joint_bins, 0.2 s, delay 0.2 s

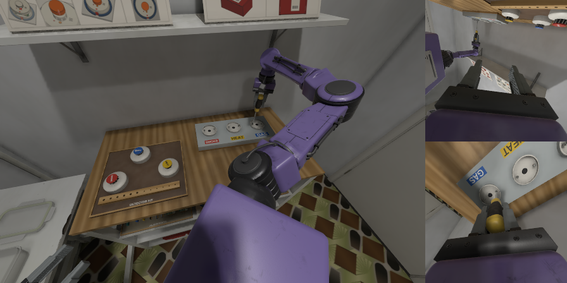R joints 58 126 109 78 -39 -103 63, 168 -758 213, 1 -1 -100, 97 24 0, 30. L joints 79 73 76 122 14 -47 -103, 396 82 194, 0 -100 -6, 100 0 -1, 60. Torso joints 803. Base. Head -62 49. Camera 86 -68 647, 30 -58 -75, -89 -46 0

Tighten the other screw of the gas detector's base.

107 132 130 128 139 141 195 56 128 128 128 128 128 128 128 164 128 128 128 128 128 128
